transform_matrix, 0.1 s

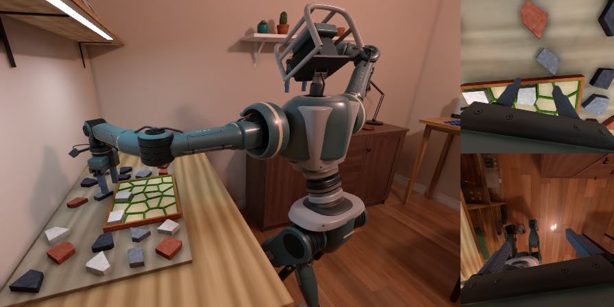R 340 -241 360, 0 0 -100, 0 -100 0, 110. L 347 658 73, 1 -1 -100, 85 -53 1, 64. Base. Camera -488 663 462, 80 -49 -36, -53 -85 -1
right matrix: 1.000 0.000 0.001 0.340 0.000 -1.000 0.000 -0.241 0.001 0.000 -1.000 0.360; gripper: 0.110
left matrix: 0.528 0.849 0.005 0.347 0.849 -0.528 -0.012 0.658 -0.007 0.011 -1.000 0.073; gripper: 0.064
base: 0.000 0.000 0.000

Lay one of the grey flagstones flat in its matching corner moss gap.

right matrix: 1.000 0.000 0.000 0.340 0.000 -1.000 0.000 -0.241 0.000 0.000 -1.000 0.360
left matrix: 0.553 0.833 0.007 0.374 0.833 -0.553 -0.004 0.681 0.001 0.008 -1.000 0.062
